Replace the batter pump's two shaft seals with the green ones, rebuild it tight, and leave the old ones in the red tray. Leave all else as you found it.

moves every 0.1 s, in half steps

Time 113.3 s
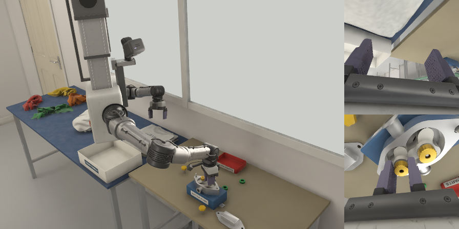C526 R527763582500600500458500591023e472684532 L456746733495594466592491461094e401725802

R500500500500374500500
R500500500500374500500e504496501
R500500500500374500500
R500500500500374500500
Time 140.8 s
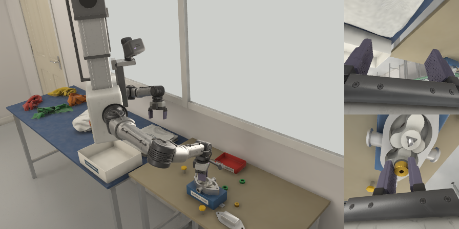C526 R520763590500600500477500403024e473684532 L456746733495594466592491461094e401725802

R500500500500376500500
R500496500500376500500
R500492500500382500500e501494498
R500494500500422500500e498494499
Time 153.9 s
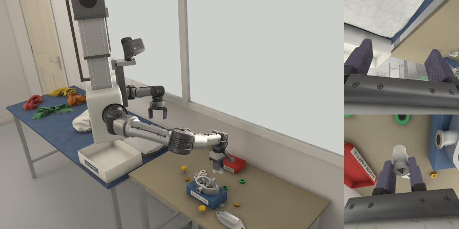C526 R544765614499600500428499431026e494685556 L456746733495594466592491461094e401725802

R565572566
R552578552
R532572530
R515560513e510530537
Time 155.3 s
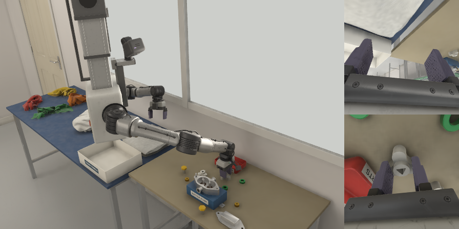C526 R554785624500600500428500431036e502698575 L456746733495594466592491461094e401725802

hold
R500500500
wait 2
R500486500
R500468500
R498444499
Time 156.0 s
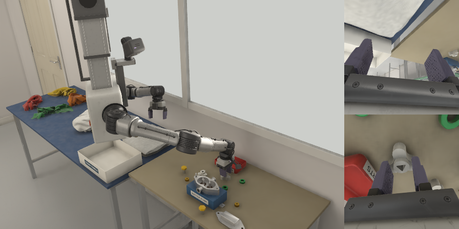C526 R554783624500600500428500431036e502697574 L456746733495594466592491461094e401725802

R497430495
R489424485e490454463
R476428469500500500540e483450452
R457438445500500500540
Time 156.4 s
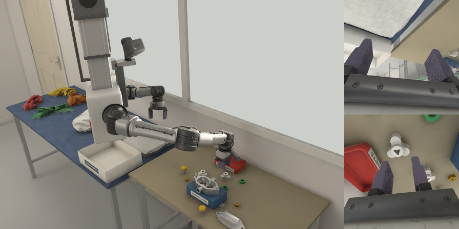C526 R551767621500600500428500431036e500688566 L456746733495594466592491461094e401725802

R442448427500500500540
R429462414499500502540
R426466411500500503536
R427468409
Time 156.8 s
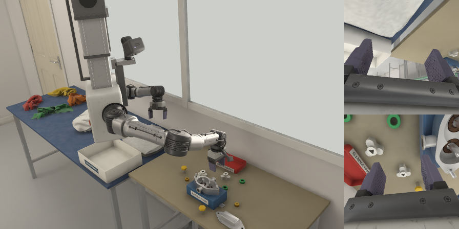C526 R538758605500600500428500431069e488682547 L456746733495594466592491461094e400724802

R429476411
R437504420
R449536436
R469554463
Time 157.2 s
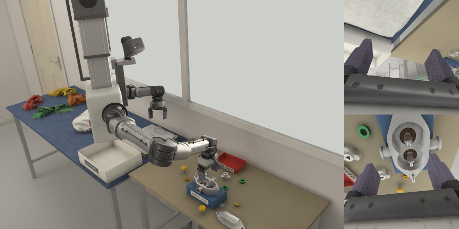C526 R526756590500600500428500431087e473683532 L456746733495594466592491461094e400724802

R486556486500500500500
R497544497e510506506
R500530500500500500479
R503514500
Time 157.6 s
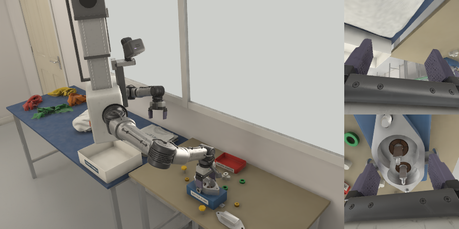C526 R523767587500600500428500431087e473685533 L456746733495594466592491461094e401726802

hold
hold
R500500500
hold
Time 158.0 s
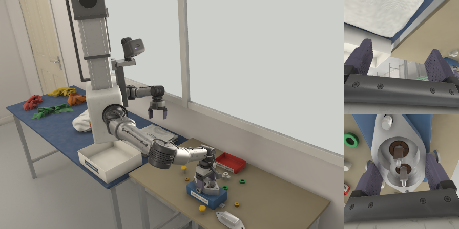C526 R523768586500600500428500431077e474685533 L456746733495594466592491461094e401726802

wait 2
R501494498
R503488500
R504480498
R504472498
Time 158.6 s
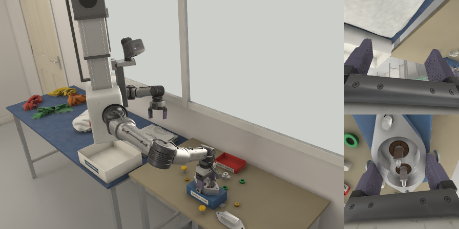C526 R523768586500600500428500431077e474685533 L456746734495594466592491461094e401726802

R506466500
R506462500
R503458500
R503438500
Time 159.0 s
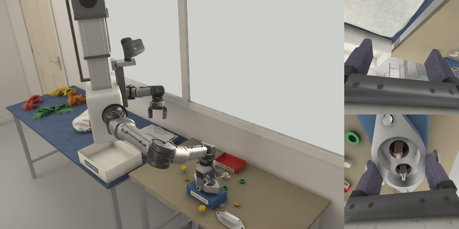C526 R523763586499600500428500431077e472684532 L456746733495594466592491461094e401725802

R503430500
R503430500
R502436501
R502434507
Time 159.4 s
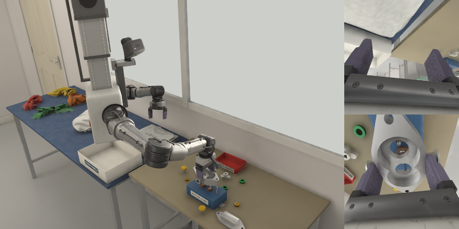C526 R523752587500600500428500431077e470681530 L456746733495594466592491461094e401726802

R502440523
R502454544
R501484579e549486539
R499512607e569486558
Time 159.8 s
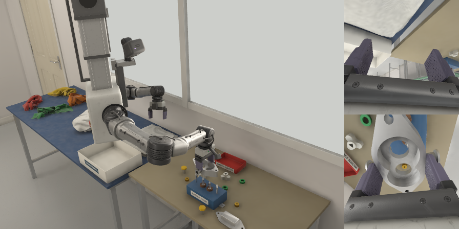C526 R523744595500600500427500431077e474679533 L456746733495594466592491461094e401725802

R497528621e580492576
R499530622
R499530622
R497530624
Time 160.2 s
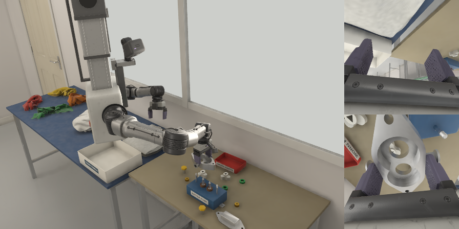C526 R522753620500600500428500431077e490680550 L456746733495594466592491461094e401725802

R497532624e567520607
R497532624e562518613
R499534622e550520614
R498538617e540532610
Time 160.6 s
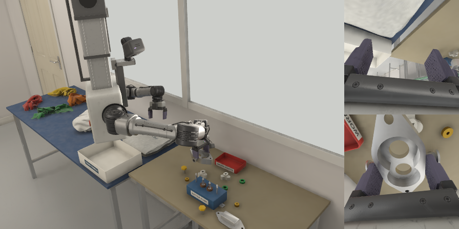C526 R521760643500600500428500431077e503685572 L456746733495594466592491461094e401725802

R499552597e528544597
R500568571e516548577
R501568535e507544551
R502556513e503536534
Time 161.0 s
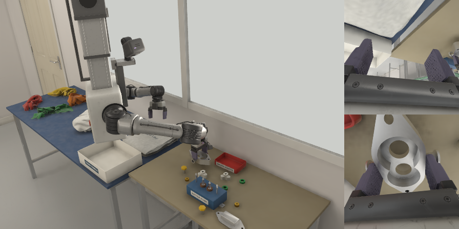C526 R520774661500600500428500431077e507694589 L456746733495594466592491461094e401725802

R506538500e500524516
R507520498e499514507
R506504500e500502503
Re500498503
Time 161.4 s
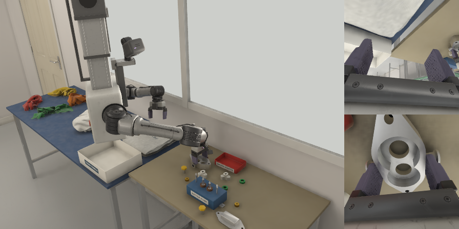C526 R520783662500600500428500431077e506698591 L456746733495594466592491461094e401725802

hold
hold
R502490501
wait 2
R503490500
R503500500500500500510
R503500500500500500509
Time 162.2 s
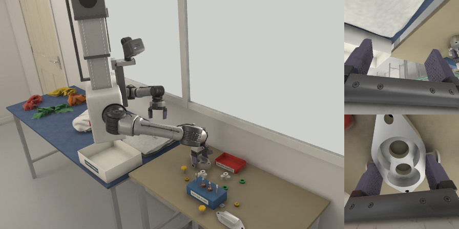C526 R520783662500600500428500431077e506698591 L456746733495594466592491461094e401725802

hold
R501502498
R498504496
hold
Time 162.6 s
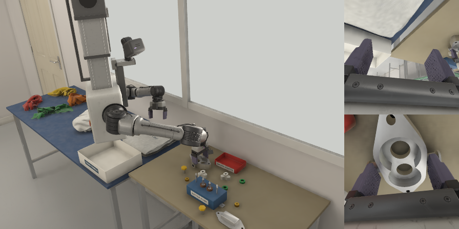C526 R521783662500600500428500431086e506698591 L456746733495594466592491461094e401725802

hold
hold
R498486499
R500468497
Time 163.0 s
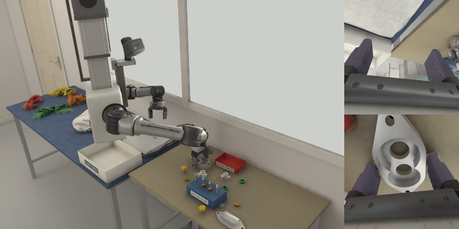C526 R521782661500600500428500431086e506698590 L456746733495594466592491461094e401725802

R502446488
R503434471500500500460
R505438439500500500460e489454433
R508450407500500500460e479456411
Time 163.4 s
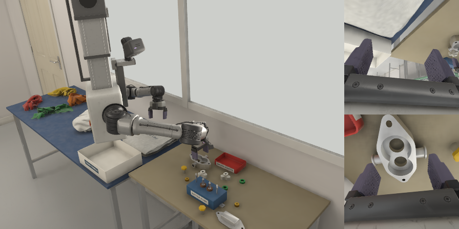C526 R521770655500600500428500431082e506691582 L456746733495594466592491461094e401725802

R511462386500500500460
R510468377
R510470377
R509472379e445476401
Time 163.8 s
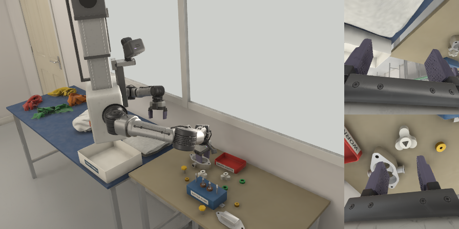C526 R523763631500600501428501431047e497685560 L456746733495594466592491461094e401725802

R511470378
R511470378
R511472378
R510474380
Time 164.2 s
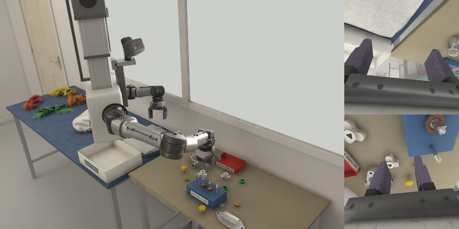C526 R525757606500600501428500431042e483682542 L456746733495594466592491461094e401725802

R510488383
R510508390e442504454
R506546421e471510475
R505572457e498514499
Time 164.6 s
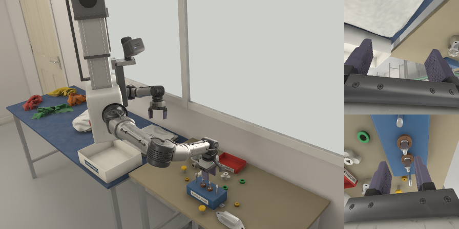C526 R527758584500600501428500431042e472683532 L456746733495594466592491461094e401725802

R502580486e512522510
R501566496e515520513
R498548499
R500532500498500499477
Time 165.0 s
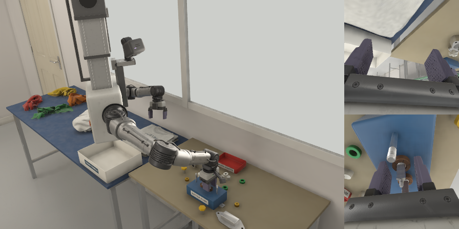C526 R527773582500600500428500431042e475687534 L456746733495594466592491461094e401725802

R500516500
R500506500
hold
hold
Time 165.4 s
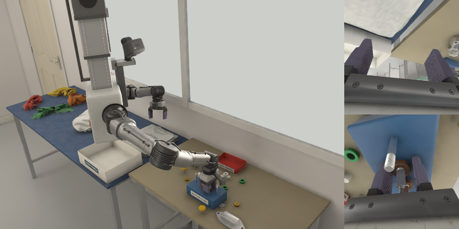C526 R527775582500600500428500431037e475687534 L456746733495594466592491461094e401725802

hold
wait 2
R500494500
R503486500
R503472500
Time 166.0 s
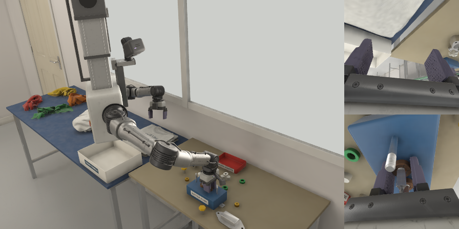C526 R527775582500600500428500431031e475687534 L456746733495594466592491461094e401725802

R503454500
R503440500
R503436500
R503434500
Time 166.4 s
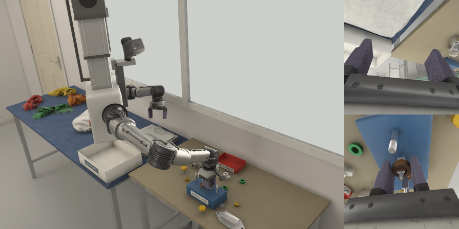C526 R527767582500600500428500431031e473685533 L456746734495594466592491461094e401725802

R502422501500502500500
R508426509500506500500
R513454522502514501500
R527504549502532501500e544492538
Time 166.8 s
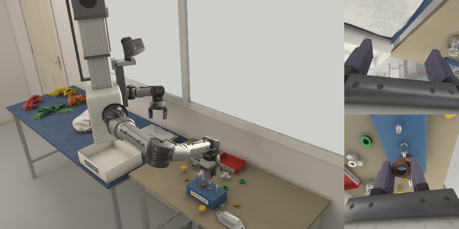C526 R529754584500600500425500434031e472682531 L456746733495594466592491461094e401725802

R543528573500548500500
R557536590498560499500
R562536597500564500500
R562538600500568500500
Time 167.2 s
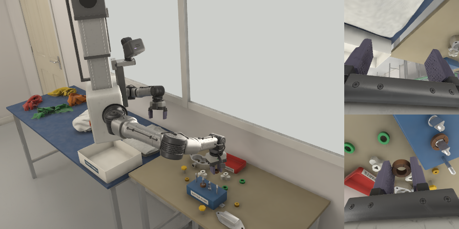C526 R539760601500600500405500468031e487683546 L456746733495594466592491461094e401725802

R561538601500568500500
R562536603501568498500e561522604
R562538603501568498500
R564538601500568500500
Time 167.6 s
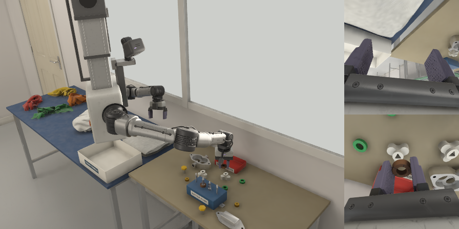C526 R552768622500600500401500516031e501688568 L456746733495594466592491461094e401725802

R562540600500568500500
R559536595500564497500
R554532585500558497500
R539522562500544500500
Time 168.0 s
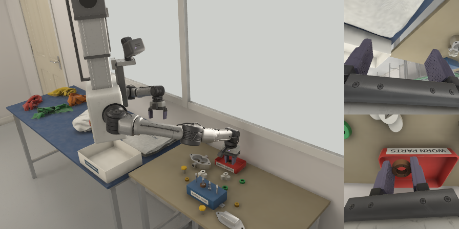C526 R564776642500600500418500558031e507697593 L456746733495594466592491461094e401725802

R524514539500528500500
R513508516498514499500
hold
R501500498
